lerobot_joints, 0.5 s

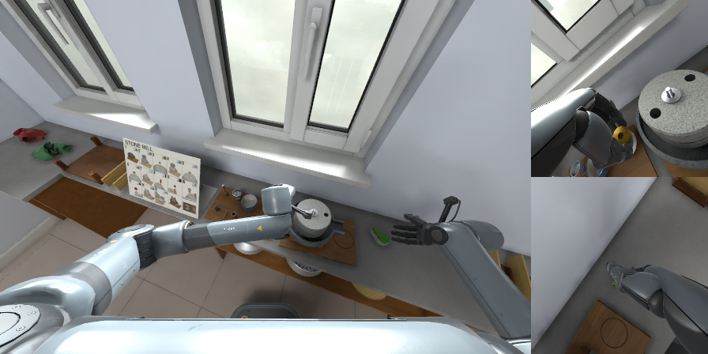R joints -32 46 13 117 54 -64 110, 407 -455 180, 50 64 -58, 1 -68 -73, 9, tips 71 87 86, 30 109 119, 6 116 126, -18 110 120. L joints 37 25 -71 109 9 -78 68, 471 -76 201, -1 0 -100, -95 31 1, 25, tips 17 -25 124, 25 -67 125, 6 -66 125, -14 -43 56. Torso joints 772. Base. Head 0 50. Camera 127 0 782, 64 0 -77, 0 -100 0
{"right_j1.pos": -31.9, "right_j2.pos": 46.3, "right_j3.pos": 13.4, "right_j4.pos": 117.5, "right_j5.pos": 54.4, "right_j6.pos": -63.6, "right_j7.pos": 110.4, "right_grip.pos": 9, "right_thumb_x.pos": 70.6, "right_thumb_y.pos": 87.2, "right_thumb_z.pos": 85.7, "right_index_x.pos": 29.5, "right_index_y.pos": 109.5, "right_index_z.pos": 119.1, "right_middle_x.pos": 5.6, "right_middle_y.pos": 116.2, "right_middle_z.pos": 126.2, "right_ring_x.pos": -18.3, "right_ring_y.pos": 109.7, "right_ring_z.pos": 120.5, "left_j1.pos": 36.8, "left_j2.pos": 25.2, "left_j3.pos": -71.0, "left_j4.pos": 109.1, "left_j5.pos": 8.7, "left_j6.pos": -77.6, "left_j7.pos": 67.5, "left_grip.pos": 26, "left_thumb_x.pos": 16.7, "left_thumb_y.pos": -24.6, "left_thumb_z.pos": 123.6, "left_index_x.pos": 25.3, "left_index_y.pos": -66.6, "left_index_z.pos": 124.6, "left_middle_x.pos": 5.6, "left_middle_y.pos": -65.6, "left_middle_z.pos": 124.5, "left_ring_x.pos": -13.6, "left_ring_y.pos": -42.7, "left_ring_z.pos": 56.1, "t1.pos": 771.6, "forward.pos": 0.0, "left.pos": 0.0, "turn_left.pos": 0.0, "pan.pos": 0.1, "tilt.pos": 50.0}

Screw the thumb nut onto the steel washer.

{"right_j1.pos": -31.9, "right_j2.pos": 46.3, "right_j3.pos": 13.4, "right_j4.pos": 117.5, "right_j5.pos": 54.4, "right_j6.pos": -63.6, "right_j7.pos": 110.5, "right_grip.pos": 10, "right_thumb_x.pos": 70.8, "right_thumb_y.pos": 87.1, "right_thumb_z.pos": 85.7, "right_index_x.pos": 29.4, "right_index_y.pos": 108.9, "right_index_z.pos": 119.2, "right_middle_x.pos": 5.6, "right_middle_y.pos": 116.4, "right_middle_z.pos": 126.1, "right_ring_x.pos": -18.2, "right_ring_y.pos": 109.7, "right_ring_z.pos": 120.5, "left_j1.pos": 44.3, "left_j2.pos": 8.2, "left_j3.pos": -72.4, "left_j4.pos": 97.7, "left_j5.pos": 9.3, "left_j6.pos": -85.9, "left_j7.pos": 72.5, "left_grip.pos": 11, "left_thumb_x.pos": 17.7, "left_thumb_y.pos": -35.5, "left_thumb_z.pos": 121.5, "left_index_x.pos": 25.3, "left_index_y.pos": -60.5, "left_index_z.pos": 123.0, "left_middle_x.pos": 5.6, "left_middle_y.pos": -61.4, "left_middle_z.pos": 123.1, "left_ring_x.pos": -13.4, "left_ring_y.pos": -42.3, "left_ring_z.pos": 56.2, "t1.pos": 771.9, "forward.pos": 0.0, "left.pos": 0.0, "turn_left.pos": 0.0, "pan.pos": 0.3, "tilt.pos": 50.0}
